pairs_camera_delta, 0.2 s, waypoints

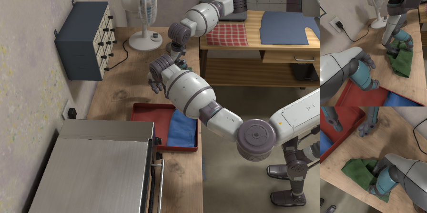R 116 -155 1483, 56 57 60, -83 35 44, 38, tips 22 29 154, 30 87 155, 6 87 154. L 13 -70 1348, 24 68 69, 57 48 -67, 45, tips 21 -26 153, 30 -91 155, 6 -91 155. Base. Camera 1855, -4 -67 -74

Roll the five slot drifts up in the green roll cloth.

R: position x=-5 y=+8 z=+4 rotation rx=+0.1 ry=+0.3 rz=-0.3 grip=-9 thumb thumb_x=+0 thumb_y=+5 thumb_z=+0 index index_x=+0 index_y=-5 index_z=+0 middle middle_x=+0 middle_y=-5 middle_z=+0 | L: position x=+0 y=+0 z=+0 grip=+1 thumb thumb_x=+0 thumb_y=+0 thumb_z=+0 index index_x=+0 index_y=+0 index_z=+0 middle middle_x=+0 middle_y=+0 middle_z=+0 | base forward=+0 left=+0 turn_left=+0.0
